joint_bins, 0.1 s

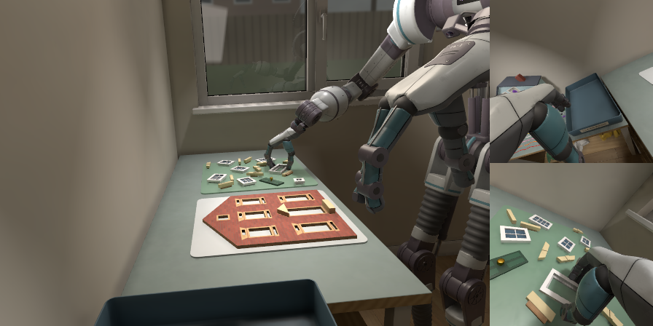R joints -12 56 -10 120 9 -74 82, 437 -480 29, 1 -1 -100, 72 -70 1, 53, tips 22 21 153, 30 94 154, 6 95 154. L joints 32 58 -15 102 52 -73 19, 673 483 282, 0 0 -100, -100 0 0, 119, tips 21 13 152, 30 -130 154, 6 -130 154. Torso joints 569. Base. Camera 977 780 418, -28 -92 -26, -95 30 -5

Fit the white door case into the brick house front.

128 129 129 129 129 127 128 82 128 128 128 128 128 128 128 128 128 128 128 128 128 128 128 128 255 128 128 128 128 128 128 128 128 128 128 128 128 128
